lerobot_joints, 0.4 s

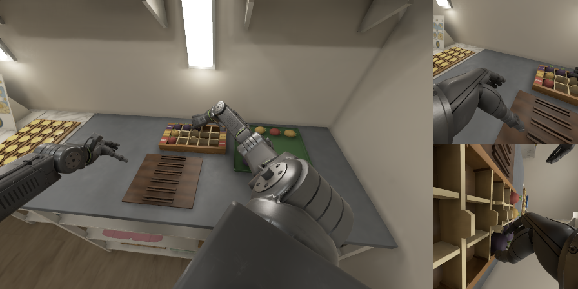R joints 31 45 2 46 84 -57 -123, 594 -562 917, 60 -32 -73, 48 88 1, 21, tips 11 16 104, 12 62 105, 6 37 53, -9 36 47, -18 35 43. L joints 91 -2 -111 57 97 -25 63, 615 -185 1032, -19 -58 -80, -97 22 7, 81, tips 13 10 103, 18 -89 104, 3 -90 105, -11 -90 102, -24 -88 86. Torso joints 799. Base. Head -54 45. Camera 102 -69 1471, 41 -57 -71, -81 -59 0
{"right_j1.pos": 30.9, "right_j2.pos": 45.2, "right_j3.pos": 2.4, "right_j4.pos": 46.0, "right_j5.pos": 84.5, "right_j6.pos": -57.1, "right_j7.pos": -123.0, "right_grip.pos": 26, "right_thumb_x.pos": 11.3, "right_thumb_y.pos": 15.7, "right_thumb_z.pos": 104.4, "right_index_x.pos": 12.1, "right_index_y.pos": 61.5, "right_index_z.pos": 105.3, "right_middle_x.pos": 5.7, "right_middle_y.pos": 37.4, "right_middle_z.pos": 52.6, "right_ring_x.pos": -8.7, "right_ring_y.pos": 36.1, "right_ring_z.pos": 47.2, "right_little_x.pos": -18.4, "right_little_y.pos": 35.5, "right_little_z.pos": 42.7, "left_j1.pos": 91.0, "left_j2.pos": -2.4, "left_j3.pos": -111.4, "left_j4.pos": 57.0, "left_j5.pos": 96.6, "left_j6.pos": -25.2, "left_j7.pos": 62.8, "left_grip.pos": 100, "left_thumb_x.pos": 12.7, "left_thumb_y.pos": 10.4, "left_thumb_z.pos": 103.3, "left_index_x.pos": 17.7, "left_index_y.pos": -89.1, "left_index_z.pos": 104.2, "left_middle_x.pos": 3.3, "left_middle_y.pos": -89.6, "left_middle_z.pos": 105.2, "left_ring_x.pos": -10.5, "left_ring_y.pos": -90.1, "left_ring_z.pos": 102.1, "left_little_x.pos": -23.7, "left_little_y.pos": -87.9, "left_little_z.pos": 85.7, "t1.pos": 798.6, "forward.pos": 0.0, "left.pos": 0.0, "turn_left.pos": 0.0, "pan.pos": -54.1, "tilt.pos": 45.0}

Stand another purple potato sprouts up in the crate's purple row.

{"right_j1.pos": 30.9, "right_j2.pos": 45.2, "right_j3.pos": 2.4, "right_j4.pos": 45.9, "right_j5.pos": 84.5, "right_j6.pos": -57.1, "right_j7.pos": -123.0, "right_grip.pos": 40, "right_thumb_x.pos": 12.3, "right_thumb_y.pos": 6.8, "right_thumb_z.pos": 104.4, "right_index_x.pos": 12.7, "right_index_y.pos": 71.3, "right_index_z.pos": 105.3, "right_middle_x.pos": 5.7, "right_middle_y.pos": 36.4, "right_middle_z.pos": 57.6, "right_ring_x.pos": -8.7, "right_ring_y.pos": 36.1, "right_ring_z.pos": 50.2, "right_little_x.pos": -18.4, "right_little_y.pos": 35.5, "right_little_z.pos": 44.7, "left_j1.pos": 91.0, "left_j2.pos": -2.4, "left_j3.pos": -111.4, "left_j4.pos": 57.0, "left_j5.pos": 96.6, "left_j6.pos": -25.2, "left_j7.pos": 62.8, "left_grip.pos": 100, "left_thumb_x.pos": 12.7, "left_thumb_y.pos": 10.3, "left_thumb_z.pos": 103.3, "left_index_x.pos": 17.7, "left_index_y.pos": -89.1, "left_index_z.pos": 104.2, "left_middle_x.pos": 3.3, "left_middle_y.pos": -89.6, "left_middle_z.pos": 105.2, "left_ring_x.pos": -10.5, "left_ring_y.pos": -90.1, "left_ring_z.pos": 102.1, "left_little_x.pos": -23.7, "left_little_y.pos": -87.9, "left_little_z.pos": 85.7, "t1.pos": 798.6, "forward.pos": 0.0, "left.pos": 0.0, "turn_left.pos": 0.0, "pan.pos": -54.0, "tilt.pos": 45.0}
